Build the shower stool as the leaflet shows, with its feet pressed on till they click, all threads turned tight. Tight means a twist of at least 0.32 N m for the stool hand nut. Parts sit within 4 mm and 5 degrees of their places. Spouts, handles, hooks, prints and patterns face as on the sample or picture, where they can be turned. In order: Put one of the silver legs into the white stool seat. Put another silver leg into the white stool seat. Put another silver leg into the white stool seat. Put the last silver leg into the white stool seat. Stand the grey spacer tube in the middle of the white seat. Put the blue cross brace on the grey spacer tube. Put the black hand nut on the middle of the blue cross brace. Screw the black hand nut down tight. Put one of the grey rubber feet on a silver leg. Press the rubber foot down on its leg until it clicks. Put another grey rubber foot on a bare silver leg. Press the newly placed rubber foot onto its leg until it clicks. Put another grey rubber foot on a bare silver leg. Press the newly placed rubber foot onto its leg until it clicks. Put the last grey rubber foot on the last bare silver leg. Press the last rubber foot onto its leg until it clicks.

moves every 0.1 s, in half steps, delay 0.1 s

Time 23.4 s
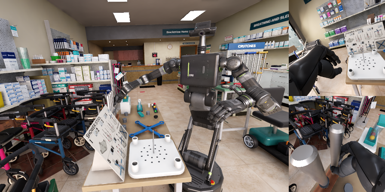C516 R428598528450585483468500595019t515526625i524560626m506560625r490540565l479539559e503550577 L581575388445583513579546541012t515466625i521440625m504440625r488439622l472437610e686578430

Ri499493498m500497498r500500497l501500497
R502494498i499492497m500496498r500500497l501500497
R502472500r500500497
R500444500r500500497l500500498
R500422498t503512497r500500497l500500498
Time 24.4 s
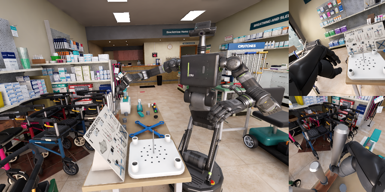C516 R434577527453585475453500588017t515527624i525559626m506560625r490541557l479540552e502538587 L581575388445583513579546541012t515466625i521440625m504440625r488439622l472437610e686578430

R553490480500460500500
R552490474500460500500
R552492463500460498500m500496499r499501499l500501499
R554492456500458498500
R553492437500458500500
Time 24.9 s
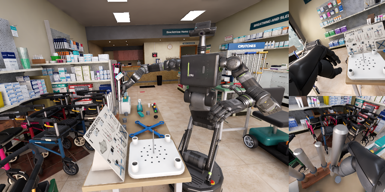C516 R448575519465585460424500565017t515527625i525559626m506560625r490542556l478542551e505523596 L581575388445583513579546541012t515466625i521440625m504440625r488439622l472437610e686578430

R552492423500460500500
R547492405498466500500e488566467
R539492396500472500500e482586446
R530494388500478500500i497490496r500501500
R525496385500482500500
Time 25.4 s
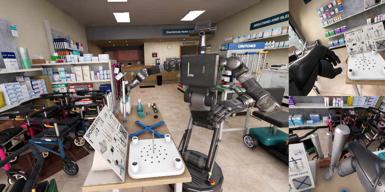C516 R460573495478585452409500541017t515527625i525559626m506560625r490542556l478542551e502539585 L581575388445583513579546541012t515466625i521440625m504440625r488439622l472437610e686578430

R519498383500486500500
R518498381500490500500
R517498383498490500500
R519498385498490502500e495532393
R521498386500488502500e498520396
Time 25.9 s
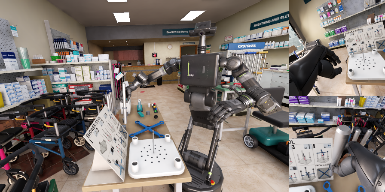C516 R464574464483585450405500531017t515527625i524559626m506559625r490543556l478542551e499555557 L581575388445583513579546541012t515466625i521440625m504440625r488439622l472437610e686578430

R522498388500486500500e501512400
R522498388498484500500
R524500389498482502500
R524500389500482502500
R527502387500480500500
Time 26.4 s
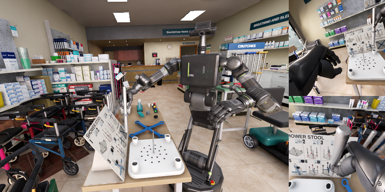C516 R470574435490585448402500517017t515527625i524559626m506559625r490543556l478542551e502557531 L581575388445583513579546541012t515466625i521440625m504440625r488439622l472437610e686578430

R526502389498480500500e519486414
R528502389498478500500
R528502391498478500500
R528502391498478500500
R528502391498478502500
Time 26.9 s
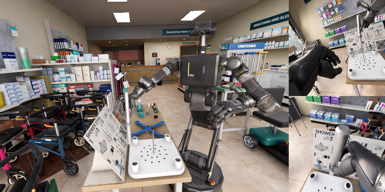C516 R478576405501585447400500498017t515527625i524559626m506559625r490543556l478542551e509553509 L581575388445583513579546541012t515466625i521440625m504440625r488439622l472437610e686578430

R529502394498476502500
R528504402498478500500
R523508413498480500500
R515516444498486500500t504515496m500497499
R507522475
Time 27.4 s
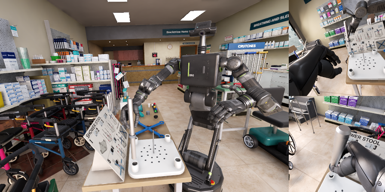C516 R485578381510585448402500480017t516527625i524559626m506559625r490543556l478542551e520545489 L581575387445582513579546542012t515466625i521440625m504440625r488439622l472437610e686578430

R499516496
R498504502500500500500
hold
hold
hold
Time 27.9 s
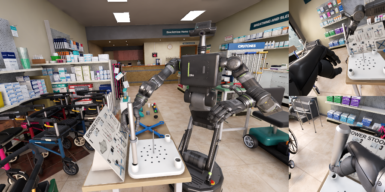C516 R485581380511585448402500479017t517527625i524560626m507559625r490543556l478542551e522544488 L581575388445582513579546541012t515466625i521440625m504440625r488439622l472437610e686578430

hold
R499498506t502514496
R498496508
hold
hold
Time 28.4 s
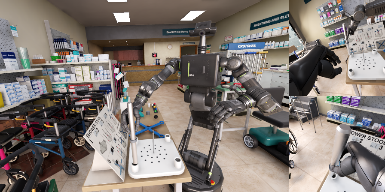C516 R485580380511585448402500479017t516527625i524560626m507559625r490543556l478542551e522545488 L581575388445582513579546542012t515466625i521440625m504440625r488439622l472437610e686578430

R499498504
hold
R500500502502500500500
R500506502507500504500
R500512502511500506500
R499516504511500506500
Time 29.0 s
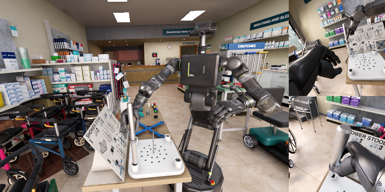C516 R485582380509587451402499479017t516527625i524560626m507559625r490543556l478542551e523543486 L581575388445582513579546541012t515466625i521440625m504440625r488439622l472437610e686578430

R499520504507500504500
R501522504
R501528504e505500495
R499534504t501514496i498489496m499498499e505498495
R500530502e507496493
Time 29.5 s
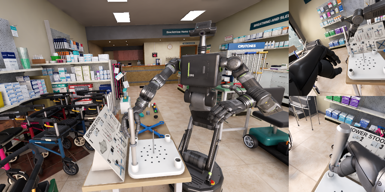C516 R485589381507589455402498479017t516527625i524560626m507559625r490543556l478542551e525543485 L581575388445583513579546541012t515466625i521440625m504440625r488439622l472437610e686578430

R501526504e505500493
R501516504e505500495
R499508504
hold
hold
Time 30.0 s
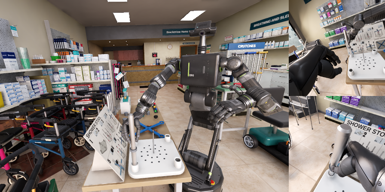C516 R485594380507589455402498479017t515527624i524560626m506560625r490543556l478542551e527543484 L581575388445582513579546541012t515466625i521440625m504440625r488439622l472437610e686578430

Rt502510498i498492498m500498500
R500496502t501504499i499497499m500499500
Rt500499500i500501500m500501500
R499494504t500499500e494490499
R499494504t500498500i500502500m500502500e494492501
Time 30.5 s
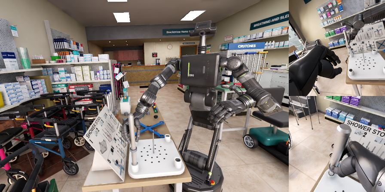C516 R485594380508589455402498479020t515526624i524561626m506561625r490543556l478542551e526542484 L581575387445582513579546542012t515466625i521440625m504440625r488439622l472437610e686578430

R498492508t500498500i500502500m500503500e491500504
R499486526t500495500i500507500m500508500r500499501l500499501e467518532
R492476551t500491500i500513500m500513500r500500503
R486478583496506499500t500486500i500517499m500516500r500499504l501498505
R486488603490514498500t500489500i500514499m501513500r500497505l501499504
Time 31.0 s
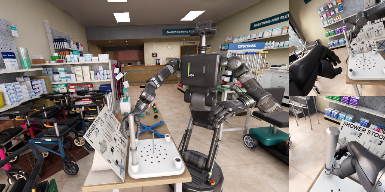C516 R483590389507589454402497481042t515517625i524574626m506574625r490542559l478540552e515547495 L581575387445582514579546541012t515466625i521440625m504440625r488439622l472437610e686578430

R486512611487522495500t500495500r500498506l501499506
R489532608483528495500
R491542608480532496500r500501503l500499504e478552600
R493542609480534498500m500501500r500500502l500500502e487546597
R492536611484536501500
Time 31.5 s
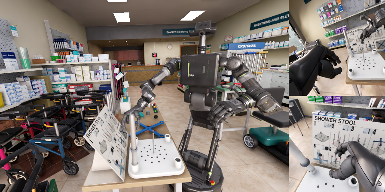C516 R480597416496581441400499506055t515512625i524582625m507581625r490541565l478539559e506560523 L581575388445582514579546542012t515466625i521440625m504440625r488439622l472437610e686578430

R494532613485536501500
R496524613488536500500
R498522614492536500500e503522576
R500514614494538501500e502514570
R502508613496536499500e504510564
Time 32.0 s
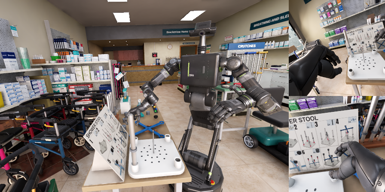C516 R478603445475574438407500537055t515512625i524582625m507582625r490540566l478539560e507567544 L581575388445582514579546541012t515466625i521440625m504440625r488439622l472437610e686578430

R504500613500536498500e504504560
R504494611502536498500e503500556
R501488610505536497500e500494551
R493486609507534495500e498488553
R479484606507532493500e495478556
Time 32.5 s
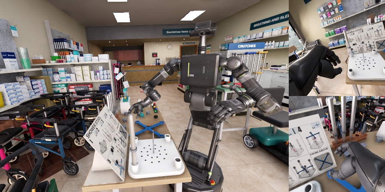C516 R477602474459576450423501564055t515512625i524582625m507582625r490540566l478539560e507567559 L581575388445582513579546541012t515466625i521440625m504440625r488439622l472437610e686578430

R465484603507528493500e492468560
R452482599507524493500e490460561
R440482594505520493500e488454561
R432482586505518493500e489450557
R422482582505514493500e489446553
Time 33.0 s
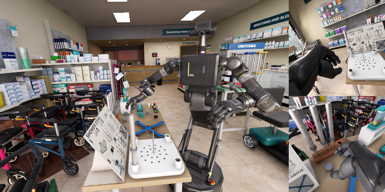C516 R464598500454581463438501579055t515512625i524582625m507582625r490540566l478539560e505556575 L581575388445583513579546541012t515466625i521440625m504440625r488439622l472437610e686578430

R418480573505510495500e491444545
R415484567505508495500e493450537
R415482561505506495500e495456527
R422486552505504497500e496466520
R442488537504502499500
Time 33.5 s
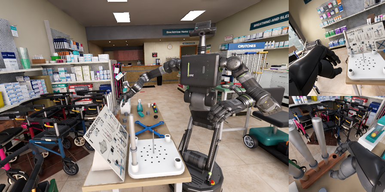C516 R443594517456584469444501583055t515512625i524582625m507582625r490540566l478539560e503544584 L581575388445583513579546541012t515466625i521440625m504440625r488439622l472437610e686578430

R459492522502502498500
R480494510
hold
R502498500
hold
hold
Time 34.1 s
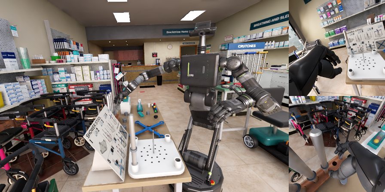C516 R438593520456585470444500583055t515512625i524582625m507582625r490540566l478539560e503542585 L581575388445583513579546541012t515466625i521440625m504440625r488439622l472437610e686578430

hold
R503500496
hold
R503498496
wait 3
R487506491t500505500i500495500m500495500
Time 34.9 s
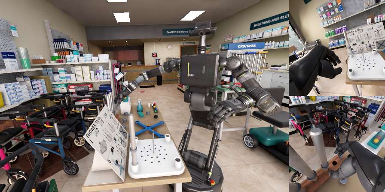C516 R438593520456585470444500583055t515512625i524582625m507582625r490540566l478539560e503543584 L581575388445583513579546541012t515466625i521440625m504440625r488439622l472437610e686578430

R473514482
R464518477t500505500i500495500m500495500
R462516474502498500500t500504500i500495500m500495500
R469514480t500504500i500495500m500495500
R480510486t500504500i500495500m500495500
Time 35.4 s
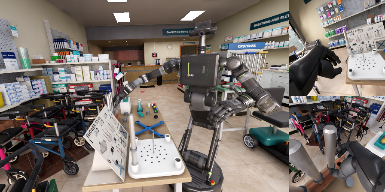C516 R430598514457585471444500583041t515518625i524574625m506574625r490540566l478539560e502549577 L581575388445583513579546541012t515466625i521440625m504440625r488439622l472437610e686578430

R491502492t500504500i500496500m500495500
Rt500504500i500496500m500495500
Rt500505500i500496500m500495500
Rt500505500i500496500m500495500
Rt500505500i500496500m500495500
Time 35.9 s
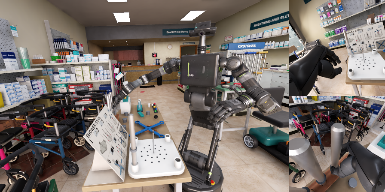C516 R429598513456585471444500583028t515524625i524568625m506567625r490540566l478539560e501550575 L581575388445583513579546541012t515466625i521440625m504440625r488439622l472437610e686578430

Rt500505500i500496500m500495500
Rt500505500i500496500m500495500
Rt500505500i500496501m500494500
Rt499500499i500496500m500500499
Ri499495500
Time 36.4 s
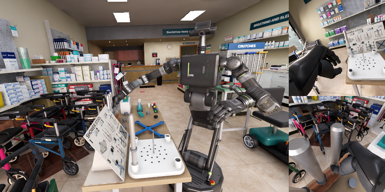C516 R429598514456585471444500583020t515527625i524562626m507562626r490540566l478539560e501550575 L581575388445583513579546541012t515466625i521440625m504440625r488439622l472437610e686578430

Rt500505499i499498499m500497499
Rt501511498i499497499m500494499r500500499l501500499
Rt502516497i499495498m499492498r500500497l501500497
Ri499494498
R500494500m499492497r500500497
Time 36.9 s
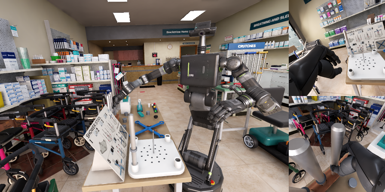C516 R429598514456585471444500583018t515529625i524562626m506561626r490540563l479539557e501550575 L581575388445583513579546541012t515466625i521440625m504440625r488439622l472437610e686578430

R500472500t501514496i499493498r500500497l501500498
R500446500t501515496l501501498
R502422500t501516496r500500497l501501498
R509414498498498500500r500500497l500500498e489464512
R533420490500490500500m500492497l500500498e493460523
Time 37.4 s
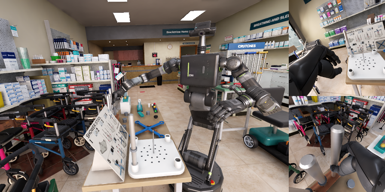C516 R429585514457585470443500582017t515529625i524562626m506561626r490540560l479540554e500545577 L581575388445583513579546541012t515466625i521440625m504440625r488439622l472437610e686578430

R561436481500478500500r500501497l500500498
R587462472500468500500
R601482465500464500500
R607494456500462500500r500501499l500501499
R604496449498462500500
